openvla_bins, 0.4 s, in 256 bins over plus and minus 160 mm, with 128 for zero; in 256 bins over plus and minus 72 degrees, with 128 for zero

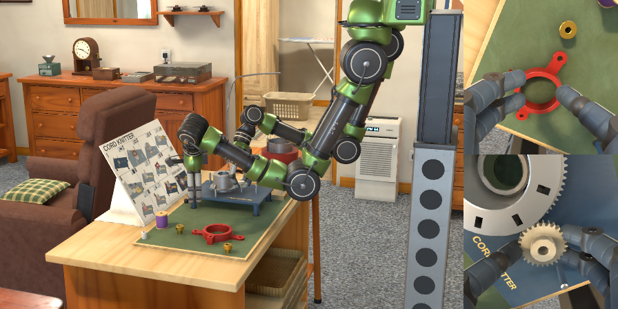R 35 100 2182, 4 95 31, 64 -26 72, 31, tips 0 -24 144, 12 26 147, -12 24 146. L -113 126 1905, 1 96 28, -9 -28 96, 27, tips 0 23 145, 12 -22 147, -12 -21 146. Base. Camera 795, -1 -96 -28

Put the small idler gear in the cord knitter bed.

128 133 129 128 128 128 36 128 109 135 128 145 134 128 143 133 128 128 128 128 128 128 56 128 128 128 128 128 128 128 128 128 128 128 128
